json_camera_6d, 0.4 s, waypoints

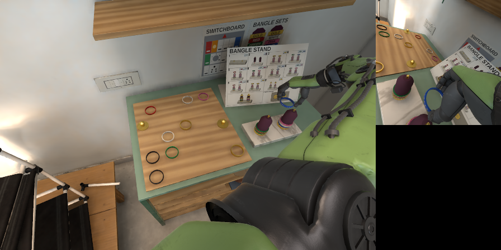R 434 -106 743, -2 62 79, -78 -51 38, 54, tips 14 12 125, 21 81 125, 4 80 126, -13 75 121. Base. Head -37 53. Camera 708, 0 -60 -80
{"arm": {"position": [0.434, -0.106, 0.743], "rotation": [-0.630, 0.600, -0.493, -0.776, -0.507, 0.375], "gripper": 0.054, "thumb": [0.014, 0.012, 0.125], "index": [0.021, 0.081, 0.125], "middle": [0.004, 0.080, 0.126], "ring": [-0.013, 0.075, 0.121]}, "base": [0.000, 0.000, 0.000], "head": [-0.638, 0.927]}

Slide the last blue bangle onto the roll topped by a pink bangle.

{"arm": {"position": [0.474, -0.075, 0.755], "rotation": [-0.734, 0.541, -0.410, -0.679, -0.594, 0.431], "gripper": 0.039, "thumb": [0.015, 0.020, 0.124], "index": [0.021, 0.076, 0.125], "middle": [0.004, 0.078, 0.125], "ring": [-0.013, 0.075, 0.121]}, "base": [0.000, 0.000, 0.000], "head": [-0.638, 0.927]}
